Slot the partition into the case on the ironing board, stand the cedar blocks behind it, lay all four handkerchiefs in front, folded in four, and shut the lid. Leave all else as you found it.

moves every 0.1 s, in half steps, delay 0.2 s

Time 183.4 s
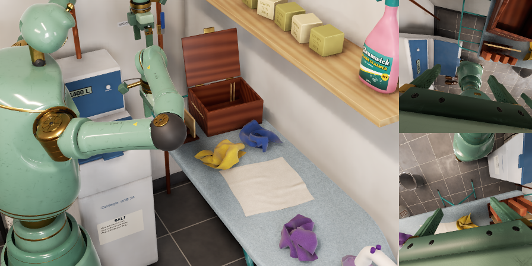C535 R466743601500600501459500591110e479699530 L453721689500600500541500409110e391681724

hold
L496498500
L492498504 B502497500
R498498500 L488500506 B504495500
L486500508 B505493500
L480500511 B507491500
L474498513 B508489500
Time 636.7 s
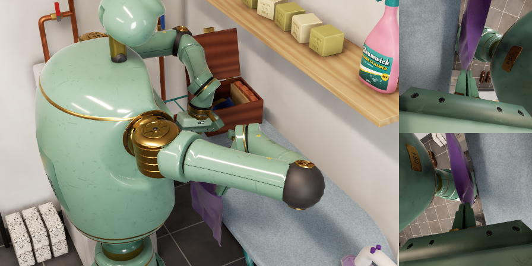C535 R513755538470593520589520540002e548683461 L493755582482598492411480460002e484701656

R498500500
hold
hold
hold
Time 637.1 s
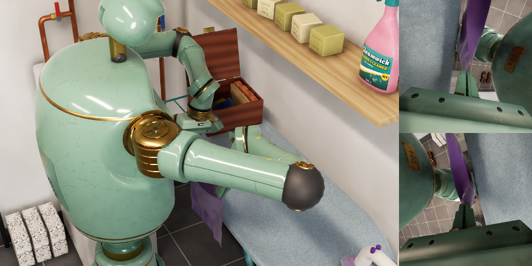C535 R513756538471593521590519540002e547683461 L493756582482598492411480460002e483702656

hold
hold
hold
hold
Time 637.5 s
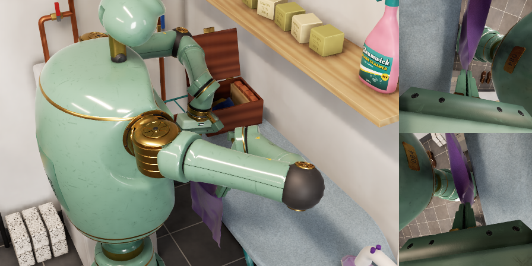C535 R513756538471593520590519540002e547683461 L493756582482598492411480460002e483702656

hold
R510504504502500498500 L510504506500500496500
R520510509502500494500 L522510511502500494500
R526514513502500494500 L526514513504500494500
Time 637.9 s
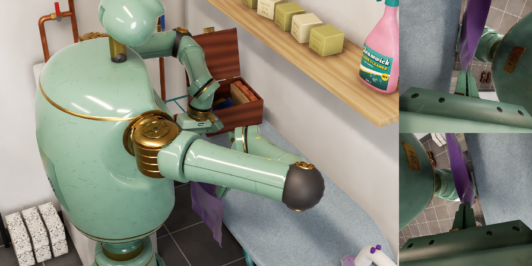C535 R513756538471593520590519540002e547683461 L493756582482598492411480460002e483702656

R528514513504500494500 L526514513504500494500
R530514511504500494500 L528514513504500492500
R530512513504500492500 L530512513504500492500
R534510517504500492500e506492510 L534510515502500492500
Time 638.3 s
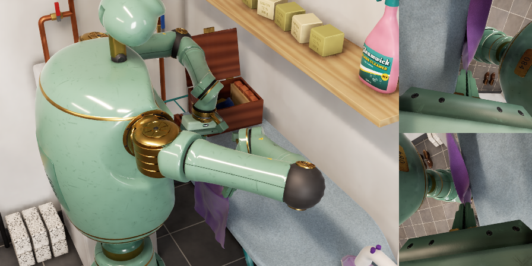C535 R518759541474594522590515541002e548684462 L498759584486599494410485460002e483703657

R539506519504500492500e504496514 L541506519502500492500
R543506519502500492500e504500512 L543506521504498492500
R545506519504500492500e504498512 L545506519504500492500
R547506521504500492500 L547506519504500492500
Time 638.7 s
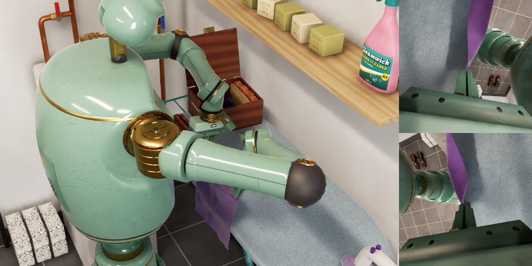C535 R525761544479595525591509541002e549684464 L505761588491600496409490459002e482704657

R551504523504500492500 L551504523504500492500
R553502525504502494500 L555502525504500492500e500508496
R553502525502502494500 L555502523502500492500
R555502523502500494500 L555502523502500492500
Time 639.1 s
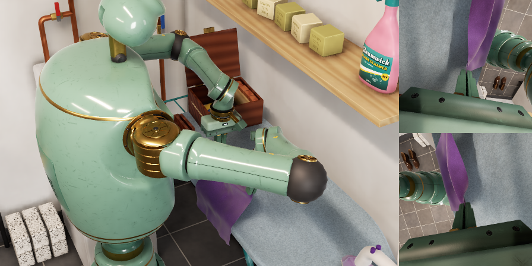C535 R535762548485595527591503541002e550684467 L516762593496600498409496459002e482704657

R555502523504500494500 L555502525504500492500
R555502525504500494500 L555502525504498494500
R553500525502500494500 L555500525502498494500
R553500525502500494500 L553500525502500494500
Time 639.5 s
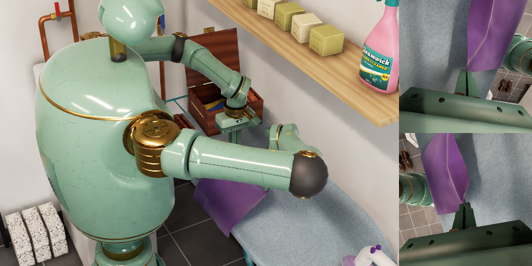C535 R547763554488595529591499541002e551684471 L527763598501600500409501459002e483706655

R551500523 L551500523
R547500521502500496500 L549500521502500496500
R545500519 L547500519502500494500
R543500519502500496500 L543500519
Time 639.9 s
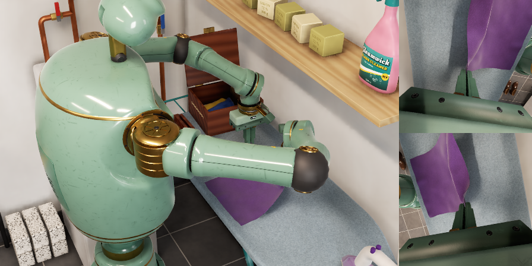C535 R558763559491595530591496541002e553685476 L539763603504600501409504459002e485706653

R541498519 L538498517502500496500
R536498517502500496500 L536498517
R534500515 L534500515502500496500
R530500513502502496500 L532500513502500496500
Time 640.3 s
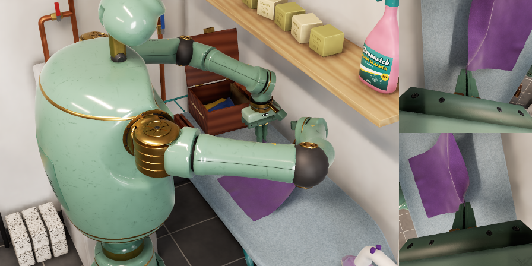C535 R568763563493595531591493541002e554686481 L548763607506600502409506459002e487706650

R530500513 L530500513502500496500
R528500513502500496500 L528498513502500496500
R524500511 L526500511502500496500
R514498506
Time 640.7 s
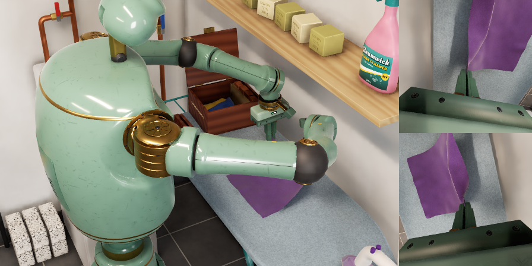C535 R575763566495595532591491540002e554687485 L555764610508600503409509459002e489706647

R504498502500500498500 L504500500
L500498500500500498500
hold
hold
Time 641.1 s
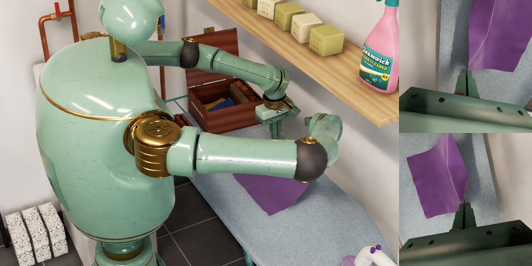C535 R578763568496595532591490541002e554688487 L559764612509599504409510459002e490706645

hold
R500498498502500500500 L496498500498500498500
R500498498504500498500 L496498500496500494500
R498498498504500498500 L496498502492500492500
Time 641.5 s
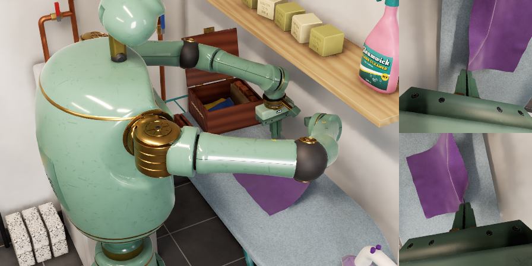C535 R578763568497595532591489541002e554687487 L559764612510599504409511459002e490706646

R498498498504500498500 L496498502490502492500
R498498496504500498500 L496498500490502490500
R498498496504500496500 L496498500490502490500
R498498496504500498500 L496496500492502492500
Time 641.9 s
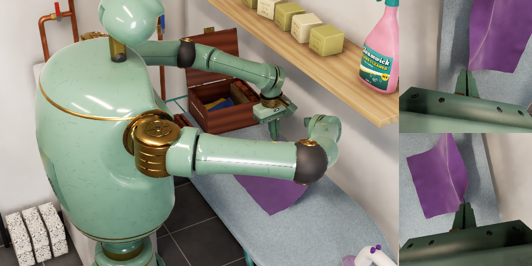C535 R578763567498594535590487541002e554688485 L558764612514599499410513459002e487708649

R498498496504500498500 L496496502494500492500
hold
hold
R500500500
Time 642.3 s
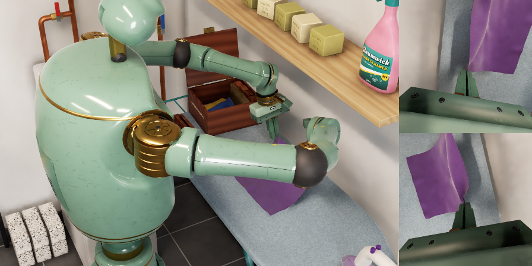C535 R578763567500593537590484540002e554688482 L558763612521598493410516459002e483710653

hold
hold
hold
R492500496500500498500 L492500494502500496500
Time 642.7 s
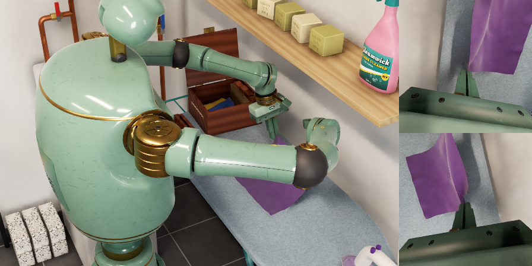C535 R578763566500593538590484540002e554688482 L558763612521597492410516459002e483710653

R486502490502500496500 L484500490504500494500
R482502488502498494500 L478502489504498494500
R480502489502498494500 L476502489504498494500
R480504489500500494500 L476504487504498494500
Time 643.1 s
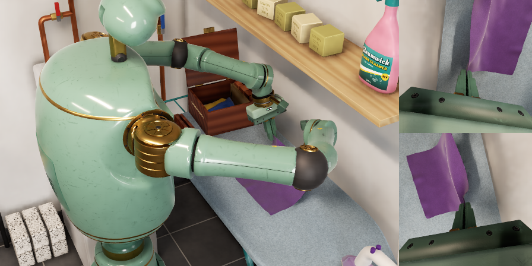C535 R576763565501592538590482540002e554688481 L556763611524597494411520459002e482710654

R478506487500500494500 L476506485504498494500
R474506485502498494500e495494478 L472506483506500492500
R472508483502498494500e495494480 L467508481506500492500
R470510483502500494500 L465510481506498492500
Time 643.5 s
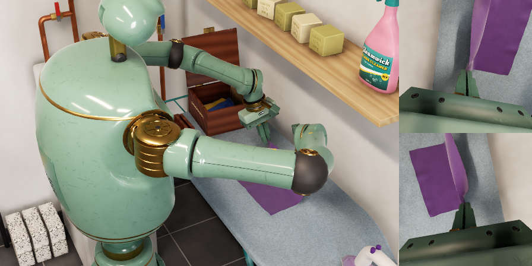C535 R572765563505592539589478541002e553688477 L551765608529596497413525459002e479712656

R470512483502500494500 L465512481506498492500
R470514483502498492500 L465516479506498492500
R469516481502498492500 L465518479506498492500
R470518483502498492500 L467520481506498490500
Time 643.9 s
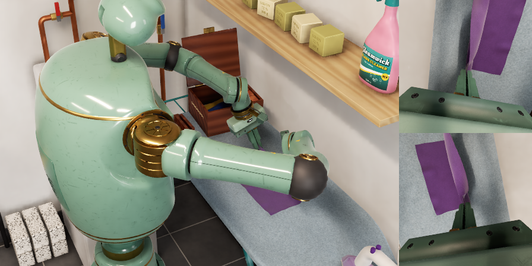C535 R566767559510591540587473541002e552687472 L543767604535594502415533459002e476714657

R472520485502500492500 L469520481506498490500
R474522487502500492500 L472522483506498490500
R478522487502500492500 L474522485506498492500
R482522486502498494500 L478524487506498492500
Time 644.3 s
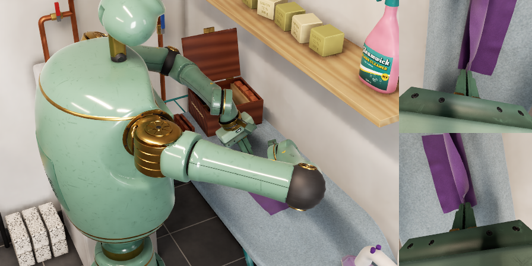C535 R560771556515590541585467541002e550690468 L537771600541591507418540460002e474718657

R484520490502498494500 L482522488506498492500
R488520494502500492500 L486522492506498492500
R490520496502500492500 L490522494506498492500
R492518496502500494500 L492520496504498492500
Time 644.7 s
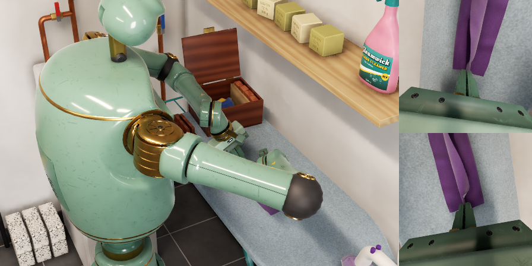C535 R556776553519588542583462542002e549694466 L532776597547588511421547460002e472723655

R494516496500500496500 L492518496504498492500
R496510498500500496500 L494510496
L498504498
hold
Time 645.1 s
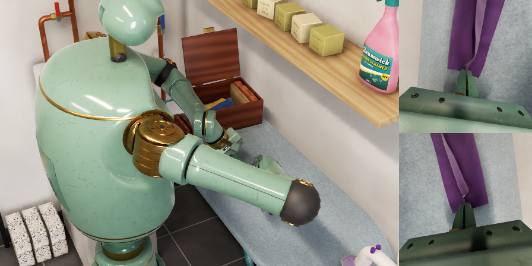C535 R555780553523587543581458541002e548698465 L531781596551585514424552461002e470727653

hold
hold
R500498498500500500508 L500496500500500500510
R500498498500500500518 L500496500500500500518
L498494500
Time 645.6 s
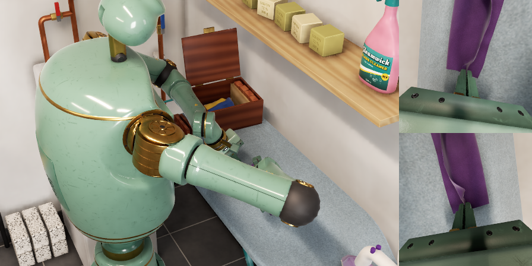C535 R555780553524587543581458541002e548699465 L531781596551585514424553461002e470728653

R498496500 L496494500
R494496498 L488492496
R492496496500500502500 L478490491500500500503
R488496494 L476486489500500502500
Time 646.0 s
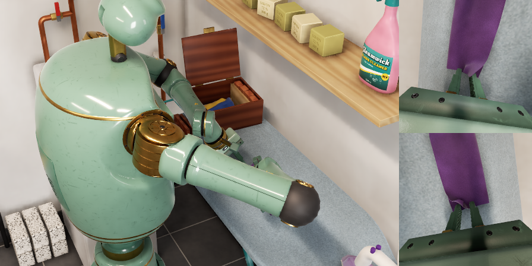C535 R555780552523587543581458541020e548698465 L531780596551585514424553461020e470727653

R488496494498500502500e504488500 L480480489498500504503
R486496494498500502500e504490502 L484472488496500508500
R488496496498500504503e500496498 L486470488496500512503
R488496494e498498494 L494470490496496512500
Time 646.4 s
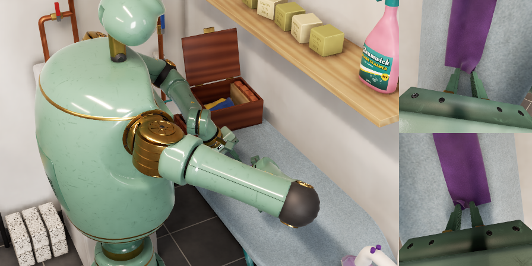C535 R553779551522588543581459542020e548697464 L526777594550585514424551461026e470728653

R486494492498498502500 L502474492494490512503
R486490492498500504500 L510482494494484514500
R488488494498500506500 L516488498496480514503
R488488492498500506500 L520488497496476512500
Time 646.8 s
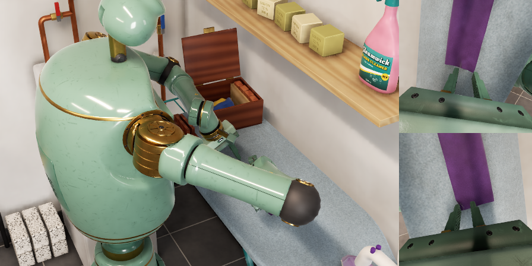C535 R550778550520589542582461542023e548697464 L525771592543590512421543456032e474725652

R488486492496500506500 L522488497496474512504
R486484492496500508500 L524486497494472514500
R486484490496500508500 L524486495494470516504
R492482488498500508500 L524486495494470516500
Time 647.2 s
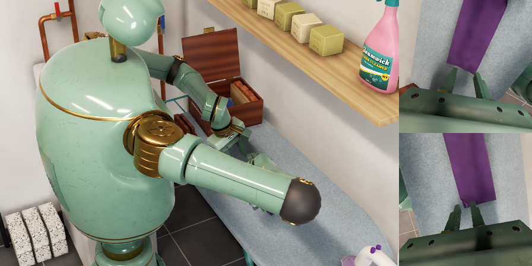C535 R547776548517590540583465543023e548694462 L529768591531594515426534442039e480722648

R498482488500500506500 L526486495494468514504
R502480488502500506500 L528490495494468512500
R502480488502500508500 L530494491490466510505e519492473
R502480486502500508500 L532500489488466508500
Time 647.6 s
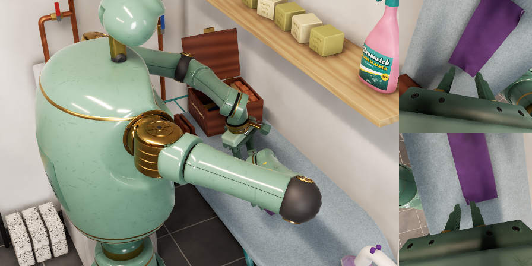C535 R546772546512591539585471543023e547691460 L534766591517597517438524425047e487716643

R502480486500500506503 L534504489488466504505
R500480486500500506500 L534504489488466502500
R502480488502498508500 L534504487488464504505
R502480488502498508500 L534504487488466504500
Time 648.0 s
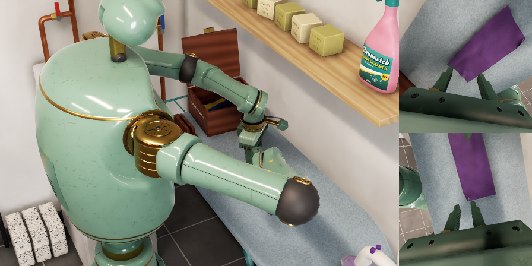C535 R546768543507591540587474543026e545688455 L541766589507599512458514410057e491715638

R502480488502500506500 L534504487488466502505
R500482488502500506500 L532504489488468502500
R500482490502500506500 L528506491490468502500
R502482488500500506500 L522510491494470500500
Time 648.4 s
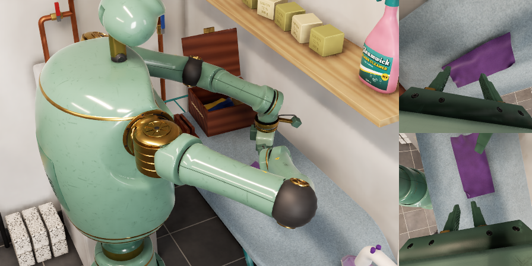C535 R547764541502591542588478543026e542686451 L549767586501600505483505402067e494715632

R502484488500500506500 L518514494498470500505
R502486488500500506500 L514516494500472500500
R502488488 L510516496500472498500
R502488488500498504500 L510514496500474498500
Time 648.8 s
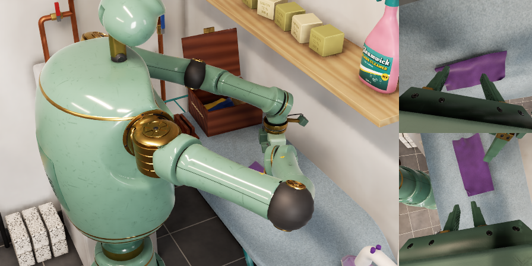C535 R547760538498591542588482543026e540685448 L554769584499600500506500400072e496715628

R502488490500498506500 L510514498500476500505
R502490490 L510512498500478500500
R502490490500500504500 L508512496500478500500
R502490490 L508512496500480500500
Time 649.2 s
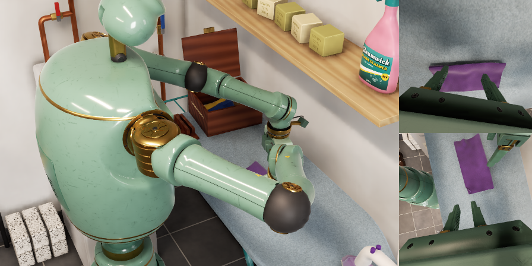C535 R547757536495590543589485543026e538684445 L556772583500600500525500403077e496715625

R502490490502500502500 L508512496500480498503
R502492492502500504500 L508510498500480498500
R500492494500500504500 L506508496500482500500
R500494496 L504506498500490500500
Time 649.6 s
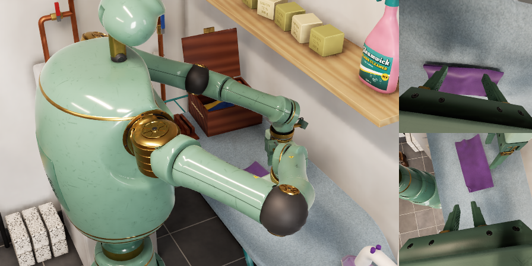C535 R548756534493590543589486543026e536683443 L558775583500600500540500408080e497716622

hold
hold
hold
L496504500500500500495
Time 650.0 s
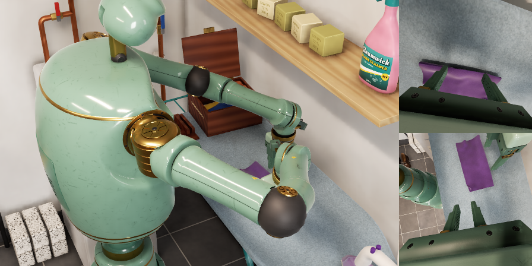C535 R548755533491590543589488543026e536683442 L559776582500600500547500412080e497716620

L494508500500498500487
L492512502
L490516502498496500497
L492518500
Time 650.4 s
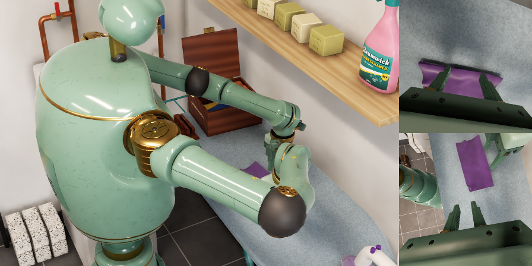C535 R548755533491590543589488543026e536683442 L558778582500600500548500412067e497716620

L494518500
L496516500
L498514500
hold
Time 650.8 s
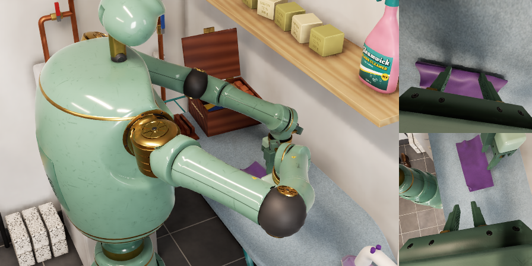C535 R548755533491590543589488543026e536683442 L557782583500600500549500413064e496719621

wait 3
L500500500
L500502500
hold
L498504500
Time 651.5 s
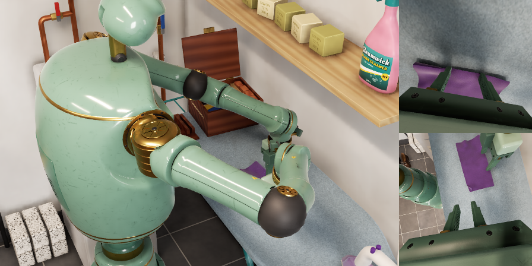C535 R548755533491590543589488543026e536683442 L557783583500600500549500413064e495720621

L498504500
L498504500
L500504500
L500504500
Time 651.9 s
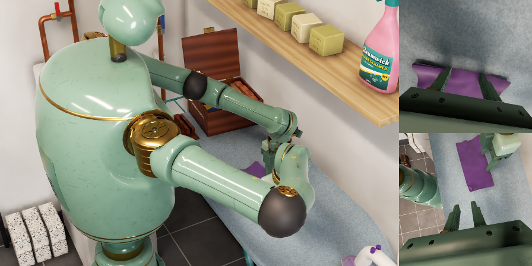C535 R548755533491590543589488543026e536683442 L557784583500600500549500413064e495720620

hold
hold
L500504500
L498504500502500500500
L498502500
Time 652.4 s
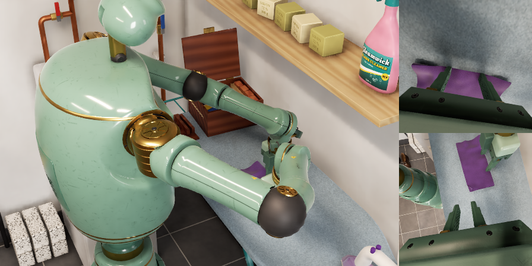C535 R548755533491590543589488543026e536683442 L557785583500600500549500413064e495720620

hold
L498502500500500500500
hold
hold
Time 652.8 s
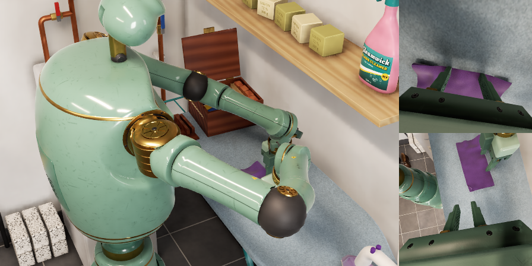C535 R548755533491590543589488543026e536683442 L557785583500600501549501413064e495720620

L500504500
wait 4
L498502500
L498502500500500500490
hold
hold
L500502500500500500497
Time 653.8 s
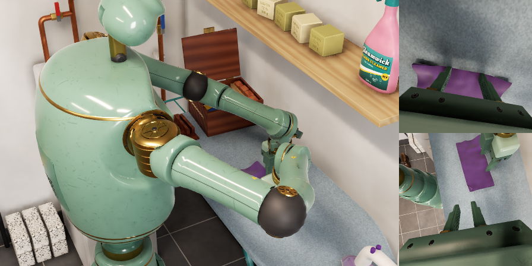C535 R548755533491590543589488543026e536683442 L557785583500600501549501413062e496720619

hold
hold
L498502500500500500490
hold
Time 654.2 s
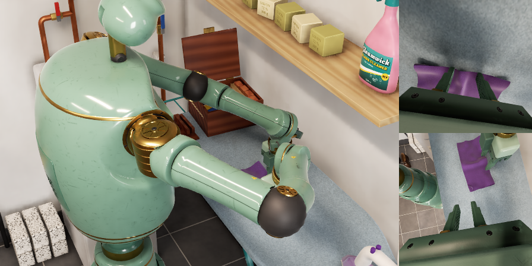C535 R548755533491590543589488543026e536683442 L557785583499600501549501413051e496720619

hold
hold
L498504502500498500490
hold
L498502500500500500497
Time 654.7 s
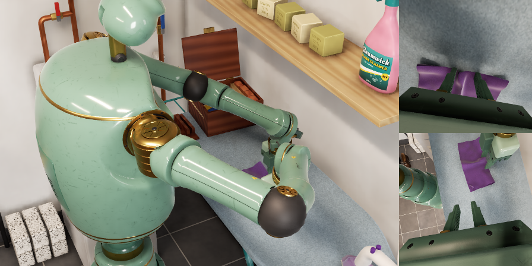C535 R548755533491590543589488543026e536683442 L557785583500600501549501413041e496720619

hold
L500502500500500502490
hold
hold
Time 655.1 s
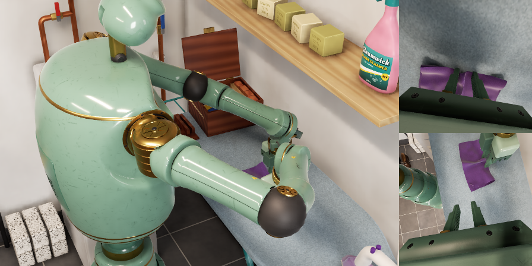C535 R548755533491590543589488543026e536683442 L557785583500600501549501413029e496720619

hold
L498502502500500498490
hold
L498504502502500500500
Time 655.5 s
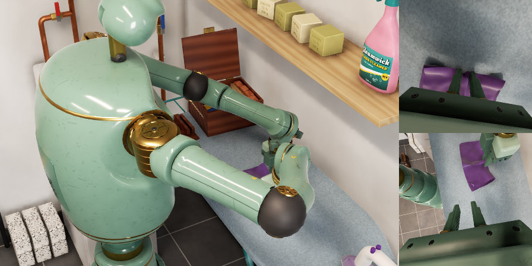C535 R548755533491590543589488543026e536683442 L557785583499600501549502413019e496720619

hold
L498502502500500502495
L498502502500500500495
L500504502
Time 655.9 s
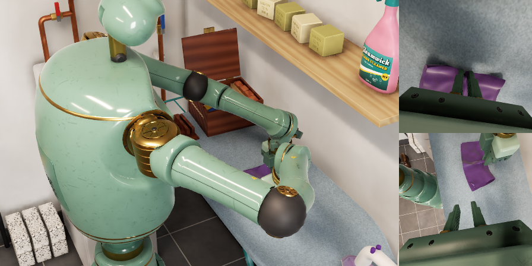C535 R548755533491590543589488543026e536683442 L557785582500600502549502413011e496720619

hold
hold
hold
hold
